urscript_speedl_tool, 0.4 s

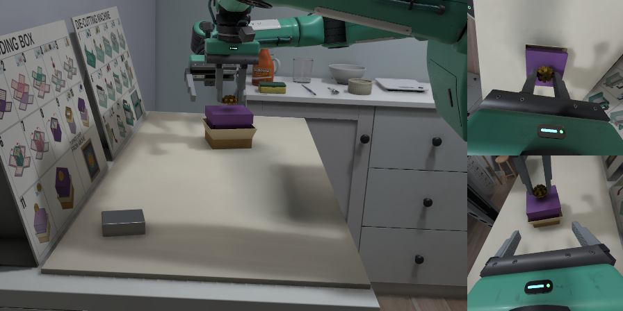R -25 278 1376, 20 54 -82, -97 0 -24, 110. L 2 257 1266, 0 100 1, -99 0 -15, 34. Camera 1213, 1 30 96, 100 -4 0

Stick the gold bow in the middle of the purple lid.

speedl(in_tool([0.000, 0.000, 0.000, 0.00, 0.00, 0.00]), a=5) # right
rq_move(1) # right
speedl(in_tool([-0.004, 0.001, 0.026, 0.00, 0.00, 0.02]), a=5) # left
rq_move(182) # left
